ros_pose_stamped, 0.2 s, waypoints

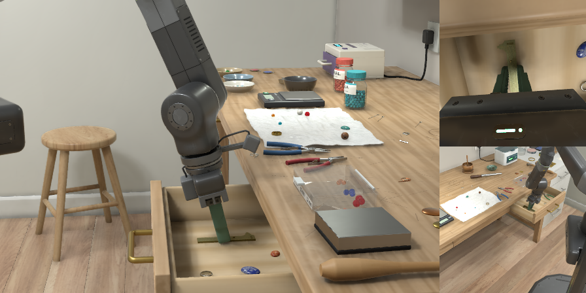R 459 354 684, 12 21 -97, 86 -50 0, 16. Camera 1392 -339 1154, -78 57 -26, 59 81 0
pose: {position: {x: 0.4591, y: 0.3536, z: 0.6845}, orientation: {x: -0.860, y: -0.495, z: -0.106, w: 0.062}}
gripper: {position: 0.0158}

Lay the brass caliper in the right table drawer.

pose: {position: {x: 0.4589, y: 0.3532, z: 0.6836}, orientation: {x: -0.861, y: -0.494, z: -0.106, w: 0.062}}
gripper: {position: 0.0318}
